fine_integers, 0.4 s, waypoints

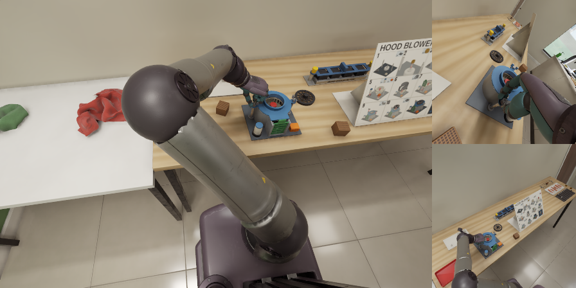R 508 -59 101, 1 -7 -100, 3 -100 7, 8, tips 0 35 122, 23 54 124, 10 63 126, -10 43 57, -22 41 51. Base. Camera 10 146 646, 51 -7 -86, -13 -99 0
50797,-5906,10068,30718,520,121,820,30,3482,12241,2265,5352,12399,957,6253,12633,-1016,4283,5675,-2184,4147,5136,0,0,0

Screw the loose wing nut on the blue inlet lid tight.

50612,-5975,9958,30765,258,-43,2426,2004,2655,12464,2365,6552,12499,657,6553,12533,-1009,4177,6250,-2084,3947,5636,-11,6,1
